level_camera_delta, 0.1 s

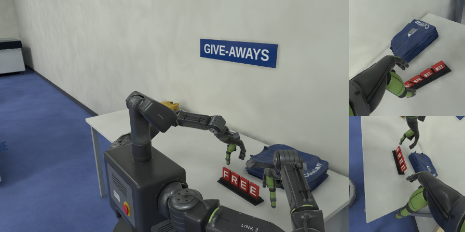R 320 619 868, 1 100 1, 11 -1 99, 96, tips 15 -12 123, 24 104 125, 7 106 125, -10 40 66, -21 39 60. L 261 651 1189, 0 100 -1, -82 0 -57, 69, tips 14 -5 124, 24 -89 126, 7 -89 126, -10 -40 66, -21 -39 59. Base. Camera 828, -1 34 94, 100 3 0

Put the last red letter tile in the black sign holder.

R500500500500500500499t500501500i500501500m500499500r500500500l500500500 L481490509500502500506t501503500i500498500m500497500r500500500l499500499
